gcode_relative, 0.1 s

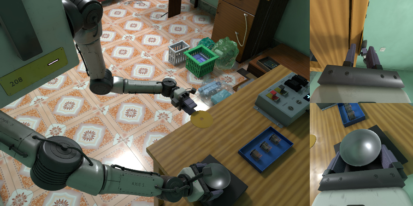R 639 205 63, 39 81 -44, 90 -43 0, 89. L 379 470 4, 98 -20 0, 0 0 100, 31. Base. Camera 742 -179 849, -45 49 -74, 74 67 0

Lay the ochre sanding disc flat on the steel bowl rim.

T1 G91 G1 X0.0 Y0.0 Z0.0 A0.0 B0.0 C0.0 S86.9
T2 G91 G1 X3.1 Y-0.5 Z-0.1
